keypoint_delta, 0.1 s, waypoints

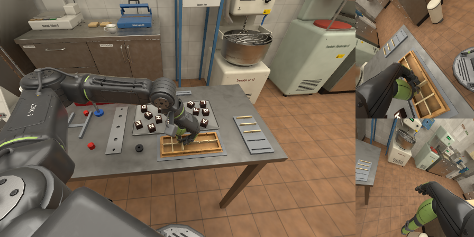R 533 143 67, 0 100 0, 45 0 89, 96, tips 15 -12 123, 21 106 124, 4 106 125, -13 107 122, -28 104 102. L 17 452 316, -24 97 2, -97 -24 -10, 0, tips 15 -39 124, 24 -54 125, 6 -53 125, -10 -43 56, -22 -41 51. Base. Head 27 47. Camera 491, 0 73 69, 100 0 0

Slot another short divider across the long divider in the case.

R500500500500500500500500500 L498500503503502495503501495t501490497i499505498m499506497r500501500l501502501 B500500500 E499500
